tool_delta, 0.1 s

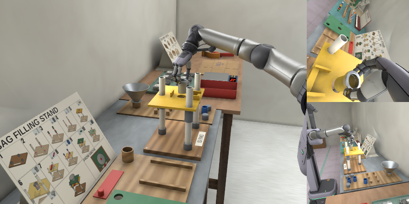R 115 347 1118, 0 100 0, -73 0 -68, 38, tips 13 13 104, 20 63 105, 5 64 105, -8 36 47. Base. Camera 617, 0 37 93, 100 1 0

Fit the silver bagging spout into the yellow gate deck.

R500500501500499500485t501519496i499491498m500489497r500500500 B500500500
